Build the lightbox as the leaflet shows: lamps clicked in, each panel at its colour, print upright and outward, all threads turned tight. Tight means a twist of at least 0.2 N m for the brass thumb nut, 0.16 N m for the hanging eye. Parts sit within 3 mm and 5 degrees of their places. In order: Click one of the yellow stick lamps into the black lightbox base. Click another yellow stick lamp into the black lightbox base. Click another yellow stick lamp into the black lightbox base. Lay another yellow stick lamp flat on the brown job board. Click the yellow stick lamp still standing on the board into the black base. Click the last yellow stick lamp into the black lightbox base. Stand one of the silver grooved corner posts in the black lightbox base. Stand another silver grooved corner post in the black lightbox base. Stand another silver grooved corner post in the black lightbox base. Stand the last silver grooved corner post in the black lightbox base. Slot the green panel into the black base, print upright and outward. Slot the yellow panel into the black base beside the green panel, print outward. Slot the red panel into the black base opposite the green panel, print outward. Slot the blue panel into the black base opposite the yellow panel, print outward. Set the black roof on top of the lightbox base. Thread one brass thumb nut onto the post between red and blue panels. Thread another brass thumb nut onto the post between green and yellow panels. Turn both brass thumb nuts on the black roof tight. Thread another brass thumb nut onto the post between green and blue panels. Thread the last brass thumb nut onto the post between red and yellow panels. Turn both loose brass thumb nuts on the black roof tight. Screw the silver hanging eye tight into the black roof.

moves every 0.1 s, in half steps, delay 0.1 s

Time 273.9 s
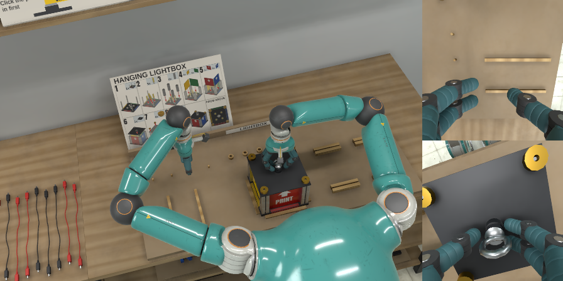C551 R531843499500600500400500502025t500479646i512521647m488521646e600804519 L455835498500600501518501402035t500526646i512475647m488475646e418803438

R500500500502510501500t500504500i500495500m500495500
R500500500500514500500t500504499i500498500m500498500
R500500500500530500500t500507497i500495498m500495498
R500500500500550500500t500510496i500494498m500494498
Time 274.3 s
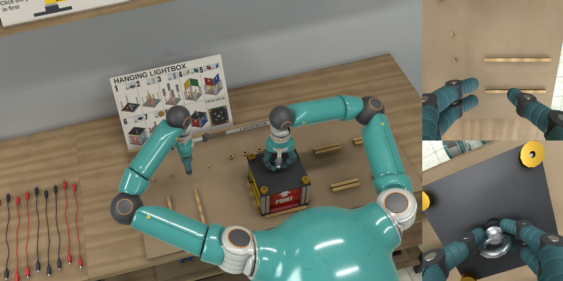C551 R530843499501600501401501511017t500483646i512516647m488517647e600803518 L456835498500600501518501402035t500526646i512475647m488475646e418803438

R501498498500578500500t500507497i500495498m500496498e503478495
R498498499500602500500t500506498i500496499m500497499
R498498499502614501500t500504499i500497499m500498500
R498498499501618503500e509474493
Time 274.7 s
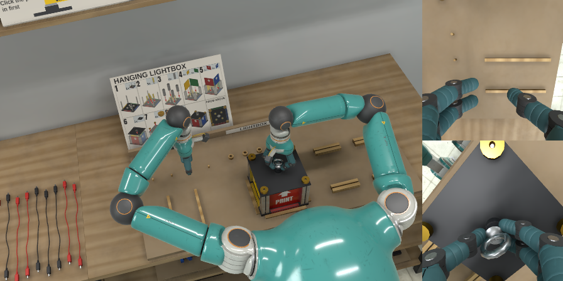C551 R530843499501600501426500567014t500484645i512515646m488516646e601799518 L455835498500600501518501402035t500526646i512475647m488475646e418803438

R498498499501620503500
R497498501500618500500i500498499
R497498501500618500500t500504498m500498499e502474492
R497500501499618502500t500503499
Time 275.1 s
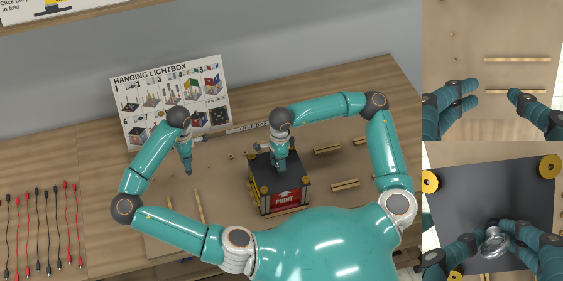C551 R530843499501600501504499600015t500484646i512515646m488516646e601794516 L455835498500600501518501402035t500526646i512475647m488475646e418803438

R499500502501616503500
R499498502500616500500e503468488
R499498502500618500500
R499498502502618501500
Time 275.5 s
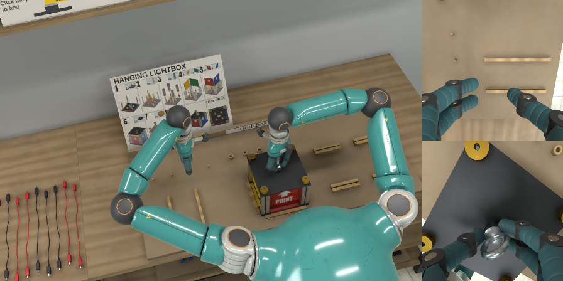C551 R529843499501600501579498561015t500484646i512515646m488516646e602788514 L455835498500600501518501402035t500526646i512475647m488475646e418803438

R501498503501616503500
R501500503499616502500e504470486
R501500503500618500500
R502498501500616500500
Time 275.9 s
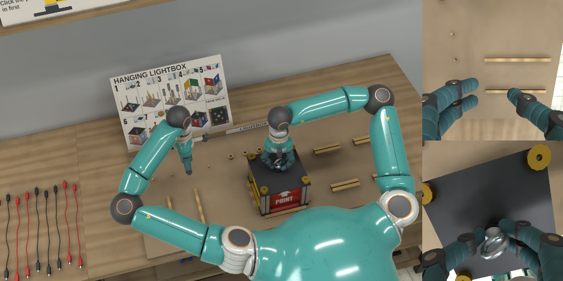C551 R529843500501600501598499480015t500484646i512515646m488516646e602782511 L455835498500600501518501402035t500526646i512475647m488475646e418803438

R502498501501618503500
R502500501501618503500e501468482
R502500501500618500500
R502498501500618500500
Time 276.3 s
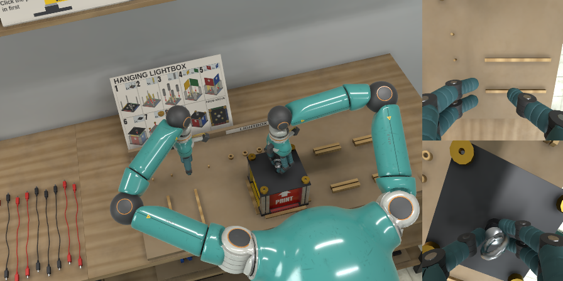C551 R530843500501600501548501412015t500484646i512515646m488517646e603776508 L456835498500600501518501402035t500526646i512475647m488475646e418803438

R502498501499618502500
R500500500501618503500e498466476
R500500500502616501500
R501498498500614500500
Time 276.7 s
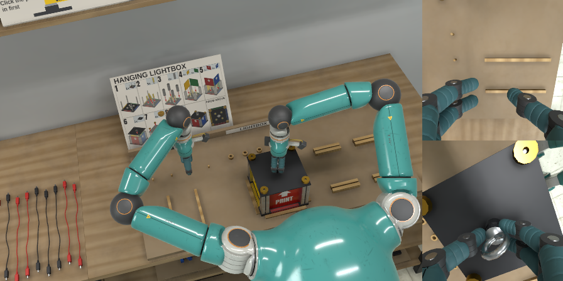C551 R530843500501600501464501407015t500484646i512516646m488517646e602769503 L456835498500600501518501402035t500526646i512475647m488475646e418803438

R500498500499608502500t500505498i500498500m500497499e501488491
R500500500499592502500t500504498i500499500
R500500500502558501500
Ri500498499
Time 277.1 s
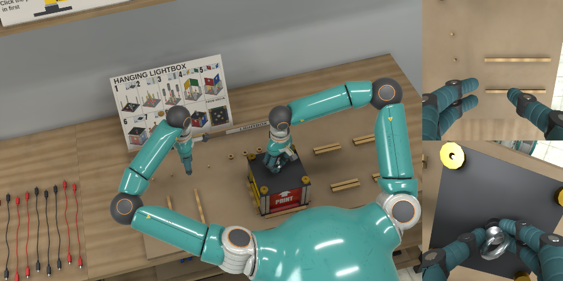C551 R531843500501600500411501455015t500484645i512516646m488517646e602766501 L456835498500600501518501402035t500526646i512475647m488475646e418803438

R499498502500502500500t500505498i500497499m500496499
Rt500507498i500496499
R499498502500498500500t500505498i500497499m500497499
R499498502500488500500t500502500i500499500m500499500
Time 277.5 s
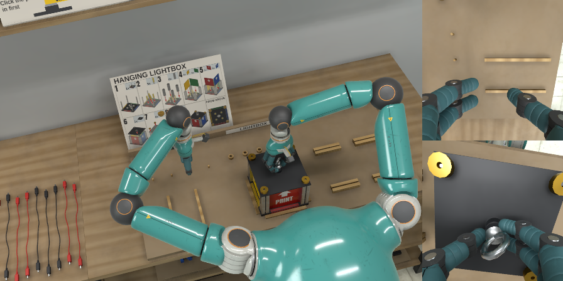C551 R531843499501600501409501458015t500484645i512515646m488516646e602766501 L456835498500600501518501402035t500526646i512475647m488475646e418803438

R499496502500474500500t500499500i500501500m500501500
R499496502500448500500t500497500i500502500m500503500
R499496502501422498500t500496500i500503500m500504500
R499498502501404498500t500496500i500504500m500505500
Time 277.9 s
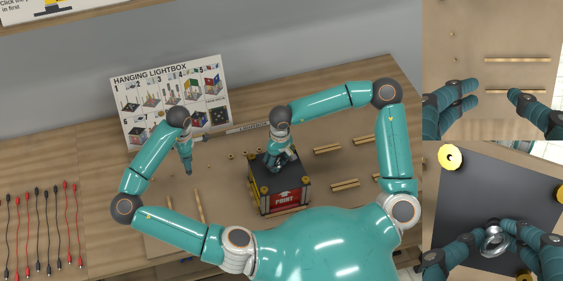C551 R530843500501600501425501434019t500482646i512518647m488518646e603769503 L455835498500600501518501402035t500526646i512475647m488475646e418803438

R499500502498394499500t500497500m500503500
R497500501498388499500m500501500
R498500499501386498500t500498500
R498502499501386498500m500501500e498524515
